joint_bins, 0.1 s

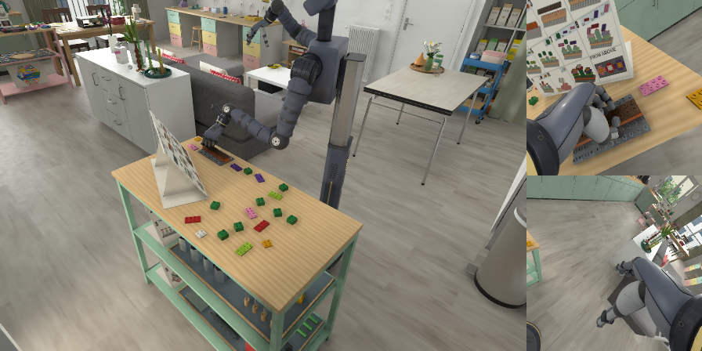R joints 93 44 -54 122 75 -111 67, 461 -167 464, 0 0 -100, 100 0 0, 96, tips 15 -12 123, 21 106 124, 4 106 125, -13 107 122, -28 104 102. L joints 8 15 -9 102 -17 -90 78, 516 327 38, 16 -8 -98, -38 -93 1, 7, tips 17 -30 107, 18 -60 108, 7 -44 74, -10 -40 66, -22 -39 60. Torso joints 828. Base. Camera -295 1599 893, 30 -76 -57, -92 -38 3

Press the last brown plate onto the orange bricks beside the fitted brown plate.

128 128 128 128 128 128 128 255 128 128 128 128 128 128 128 128 128 128 128 128 128 128 128 127 128 128 125 127 131 129 4 128 127 128 128 129 128 128 128 128 128 128 128 128 128 128 128 128 128 128
